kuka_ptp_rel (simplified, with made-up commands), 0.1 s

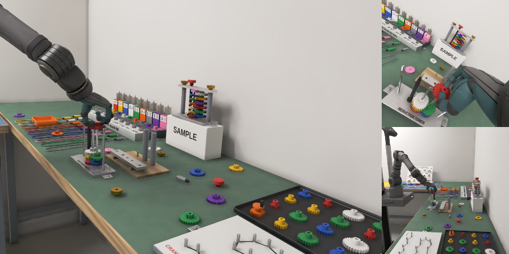R joints 27 16 -14 107 57 44 -68, 476 -191 124, 7 25 -97, 99 -9 5, 6, tips 15 25 90, 15 51 92, 6 37 56. Torso joints 522. Base. Camera 125 -1029 333, 61 76 -22, 78 -62 7

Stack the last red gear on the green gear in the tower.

PTP_REL {A1 0.00, A2 0.05, A3 0.06, A4 0.25, A5 0.28, A6 -0.35, A7 -0.19}
GRIP(3.4)
